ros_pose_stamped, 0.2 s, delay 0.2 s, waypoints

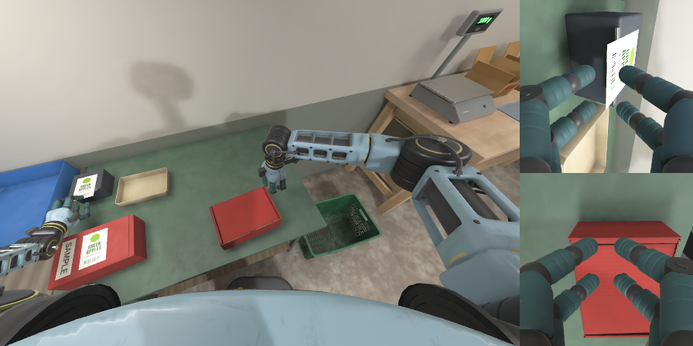R 453 -44 165, 0 0 -100, -91 -41 0, 13, tips 19 -15 131, 19 15 131, -19 15 131, -19 -15 131. L 419 712 87, 85 32 -43, 40 15 91, 19, tips 19 18 130, 19 -17 130, -19 -18 130, -19 17 130. Base. Head 0 55. Camera 125 2 712, 57 0 -82, 0 -100 0
right_pose: {position: {x: 0.4533, y: -0.0440, z: 0.1652}, orientation: {x: -0.839, y: 0.545, z: 0.001, w: 0.001}}
right_gripper: {position: 0.0130}
right_thumb: {thumb_x: 0.0190, thumb_y: -0.0146, thumb_z: 0.1315}
right_index: {index_x: 0.0186, index_y: 0.0146, index_z: 0.1310}
right_middle: {middle_x: -0.0186, middle_y: 0.0146, middle_z: 0.1310}
right_ring: {ring_x: -0.0186, ring_y: -0.0147, ring_z: 0.1310}
left_pose: {position: {x: 0.4195, y: 0.7118, z: 0.0871}, orientation: {x: 0.479, y: 0.695, z: 0.440, w: 0.306}}
left_gripper: {position: 0.0190}
left_thumb: {thumb_x: 0.0186, thumb_y: 0.0180, thumb_z: 0.1304}
left_index: {index_x: 0.0186, index_y: -0.0172, index_z: 0.1304}
left_middle: {middle_x: -0.0186, middle_y: -0.0176, middle_z: 0.1302}
left_ring: {ring_x: -0.0186, ring_y: 0.0174, ring_z: 0.1300}
base: {forward: 0.0000, left: 0.0000, turn_left: 0.000}
head: {pan: -0.002, tilt: 0.958}

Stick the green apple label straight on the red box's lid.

right_pose: {position: {x: 0.4534, y: -0.0437, z: 0.1646}, orientation: {x: -0.839, y: 0.545, z: 0.001, w: 0.001}}
right_gripper: {position: 0.0134}
right_thumb: {thumb_x: 0.0189, thumb_y: -0.0148, thumb_z: 0.1315}
right_index: {index_x: 0.0186, index_y: 0.0150, index_z: 0.1311}
right_middle: {middle_x: -0.0186, middle_y: 0.0150, middle_z: 0.1311}
right_ring: {ring_x: -0.0186, ring_y: -0.0151, ring_z: 0.1311}
left_pose: {position: {x: 0.4422, y: 0.7226, z: 0.0772}, orientation: {x: 0.483, y: 0.693, z: 0.439, w: 0.308}}
left_gripper: {position: 0.0080}
left_thumb: {thumb_x: 0.0186, thumb_y: 0.0136, thumb_z: 0.1299}
left_index: {index_x: 0.0186, index_y: -0.0111, index_z: 0.1297}
left_middle: {middle_x: -0.0186, middle_y: -0.0117, middle_z: 0.1296}
left_ring: {ring_x: -0.0186, ring_y: 0.0127, ring_z: 0.1293}
base: {forward: -0.0001, left: -0.0002, turn_left: 0.000}
